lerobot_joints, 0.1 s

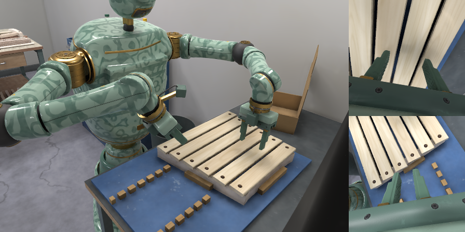R joints 94 56 -72 118 -101 78 -32, 483 -132 209, 16 59 -79, 95 -32 -4, 24. L joints 103 25 -94 78 -119 102 -72, 586 124 119, 1 -5 -100, 100 -5 2, 64. Torso joints 253. Base. Camera 867 -571 605, -59 64 -49, 72 69 2
{"right_j1.pos": 93.5, "right_j2.pos": 56.4, "right_j3.pos": -71.9, "right_j4.pos": 117.9, "right_j5.pos": -101.4, "right_j6.pos": 77.5, "right_j7.pos": -32.4, "right_grip.pos": 22, "left_j1.pos": 103.2, "left_j2.pos": 25.1, "left_j3.pos": -93.6, "left_j4.pos": 78.3, "left_j5.pos": -118.5, "left_j6.pos": 102.2, "left_j7.pos": -71.9, "left_grip.pos": 58, "t1.pos": 253.1, "forward.pos": 0.0, "left.pos": 0.0, "turn_left.pos": 0.0}

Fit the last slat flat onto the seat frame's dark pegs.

{"right_j1.pos": 93.5, "right_j2.pos": 56.4, "right_j3.pos": -71.9, "right_j4.pos": 118.0, "right_j5.pos": -101.5, "right_j6.pos": 77.5, "right_j7.pos": -32.3, "right_grip.pos": 22, "left_j1.pos": 104.8, "left_j2.pos": 33.4, "left_j3.pos": -89.4, "left_j4.pos": 87.9, "left_j5.pos": -115.9, "left_j6.pos": 102.3, "left_j7.pos": -68.0, "left_grip.pos": 58, "t1.pos": 253.1, "forward.pos": 0.1, "left.pos": 0.1, "turn_left.pos": 0.0}
